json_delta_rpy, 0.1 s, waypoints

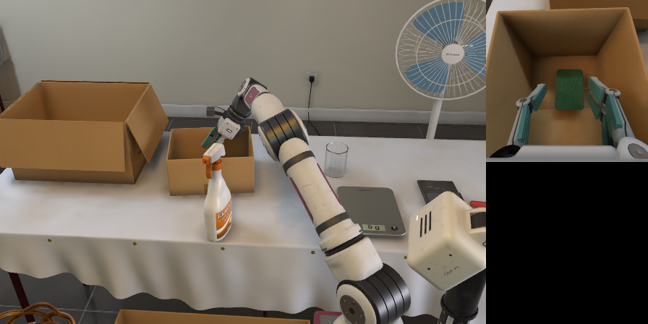R 787 -582 92, 57 6 -82, 9 -100 0, 72. Camera 565 684 856, 8 -84 -53, -100 -8 -1

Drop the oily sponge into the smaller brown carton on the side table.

{"arm": {"position": {"x": -19.9, "y": -1.3, "z": 69.5}, "rotation": {"roll": -0.1, "pitch": 0.4, "yaw": 0.2}}}
